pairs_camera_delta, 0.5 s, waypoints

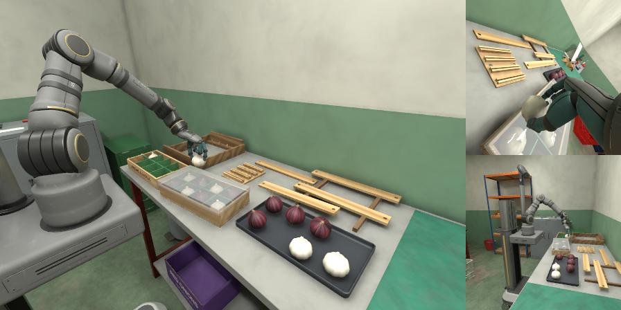R -131 10 834, 11 93 35, 88 7 -47, 30, tips 13 10 104, 12 66 105, 5 38 52. Base. Camera 1204, -4 -92 -38

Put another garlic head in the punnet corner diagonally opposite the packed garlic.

position x=-157 y=+7 z=+36 rotation rx=-1.2 ry=-23.6 rz=-9.5 grip=-15 thumb thumb_x=+1 thumb_y=+14 thumb_z=-2 index index_x=+1 index_y=-14 index_z=-3 middle middle_x=+0 middle_y=+0 middle_z=+0
